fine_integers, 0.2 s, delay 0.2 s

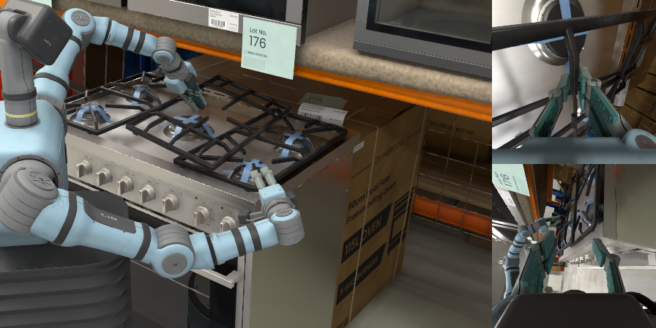R 543 50 977, 2 99 -13, 27 -13 -95, 60. L 452 573 993, 43 37 -82, 60 56 57, 14. Camera 194 -1318 1719, 20 88 -44, 98 -20 4
54325,5008,97742,-16920,-2161,-2171,6016,45215,57350,99312,11096,25388,7814,1411

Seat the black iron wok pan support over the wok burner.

54071,4960,97918,-16910,-2187,-2188,6016,42781,64427,99948,11856,24937,7336,0
